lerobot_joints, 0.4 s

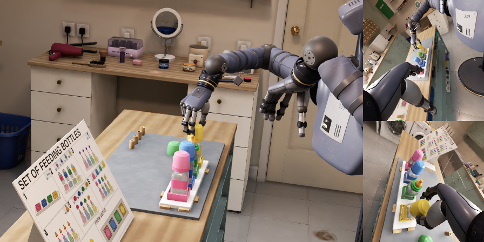R joints 111 90 -109 127 91 -54 -1, 424 -312 145, 1 -1 -100, 80 60 0, 40, tips 13 17 124, 23 72 125, 5 72 125, -10 43 56, -22 42 51. L joints 95 64 -55 115 127 -90 -21, 369 201 342, 1 0 -100, -9 100 0, 96, tips 15 12 123, 21 -106 124, 4 -106 125, -13 -107 122, -28 -104 102. Torso joints 661. Camera 1022 1429 784, -28 -91 -32, -96 28 7
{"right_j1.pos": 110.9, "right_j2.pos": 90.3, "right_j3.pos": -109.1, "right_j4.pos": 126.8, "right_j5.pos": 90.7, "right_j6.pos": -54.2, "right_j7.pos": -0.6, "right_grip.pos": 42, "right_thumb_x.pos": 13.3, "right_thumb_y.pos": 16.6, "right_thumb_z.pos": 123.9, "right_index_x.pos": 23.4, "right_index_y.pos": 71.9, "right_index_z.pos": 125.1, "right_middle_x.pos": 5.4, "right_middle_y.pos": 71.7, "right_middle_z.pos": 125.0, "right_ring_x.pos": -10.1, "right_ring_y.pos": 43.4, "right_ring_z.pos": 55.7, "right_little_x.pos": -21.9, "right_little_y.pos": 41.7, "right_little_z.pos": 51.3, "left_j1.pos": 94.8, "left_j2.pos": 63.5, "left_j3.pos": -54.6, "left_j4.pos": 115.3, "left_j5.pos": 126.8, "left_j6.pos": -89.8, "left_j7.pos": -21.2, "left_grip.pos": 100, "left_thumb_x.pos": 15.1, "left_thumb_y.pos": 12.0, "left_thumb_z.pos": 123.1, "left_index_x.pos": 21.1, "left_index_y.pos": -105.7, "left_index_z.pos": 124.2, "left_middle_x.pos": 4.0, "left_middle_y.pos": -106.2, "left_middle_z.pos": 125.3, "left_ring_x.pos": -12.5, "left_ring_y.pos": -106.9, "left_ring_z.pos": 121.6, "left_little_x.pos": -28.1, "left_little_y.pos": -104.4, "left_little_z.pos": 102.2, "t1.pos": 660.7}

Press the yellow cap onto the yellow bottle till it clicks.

{"right_j1.pos": 111.5, "right_j2.pos": 90.2, "right_j3.pos": -107.8, "right_j4.pos": 126.9, "right_j5.pos": 92.1, "right_j6.pos": -56.2, "right_j7.pos": -0.5, "right_grip.pos": 26, "right_thumb_x.pos": 17.1, "right_thumb_y.pos": 46.7, "right_thumb_z.pos": 116.8, "right_index_x.pos": 21.8, "right_index_y.pos": 58.6, "right_index_z.pos": 122.2, "right_middle_x.pos": 5.4, "right_middle_y.pos": 57.6, "right_middle_z.pos": 120.8, "right_ring_x.pos": -10.2, "right_ring_y.pos": 43.7, "right_ring_z.pos": 55.4, "right_little_x.pos": -21.2, "right_little_y.pos": 40.8, "right_little_z.pos": 52.1, "left_j1.pos": 95.0, "left_j2.pos": 63.6, "left_j3.pos": -54.5, "left_j4.pos": 115.3, "left_j5.pos": 127.0, "left_j6.pos": -89.9, "left_j7.pos": -21.1, "left_grip.pos": 100, "left_thumb_x.pos": 15.1, "left_thumb_y.pos": 12.0, "left_thumb_z.pos": 123.1, "left_index_x.pos": 21.1, "left_index_y.pos": -105.7, "left_index_z.pos": 124.2, "left_middle_x.pos": 4.0, "left_middle_y.pos": -106.2, "left_middle_z.pos": 125.3, "left_ring_x.pos": -12.5, "left_ring_y.pos": -106.9, "left_ring_z.pos": 121.6, "left_little_x.pos": -28.1, "left_little_y.pos": -104.4, "left_little_z.pos": 102.2, "t1.pos": 660.3}
